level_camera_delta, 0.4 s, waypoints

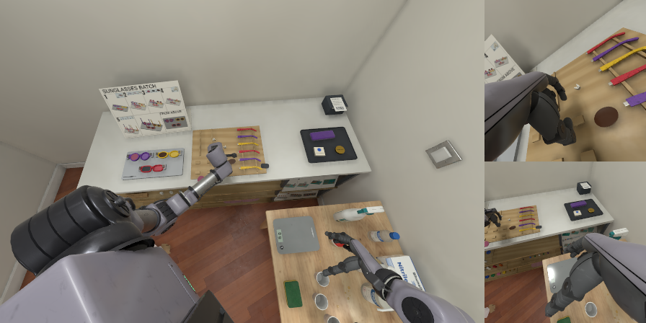R 268 583 -41, -57 82 -3, 44 34 83, 96, tips 15 -12 123, 26 105 124, 5 106 125, -16 106 122, -40 102 103. L -123 838 426, 0 100 0, 24 0 -97, 21, tips 15 -22 108, 23 -71 110, 5 -43 74, -11 -40 66, -27 -38 60. Base. Head 46 65. Camera 1727, 0 91 42, 100 0 0

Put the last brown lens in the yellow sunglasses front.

R500500500t500500500i500500500r500500500 L554532483501475500499t500500500i500501500m500500500r500500500l500500500 B500500500
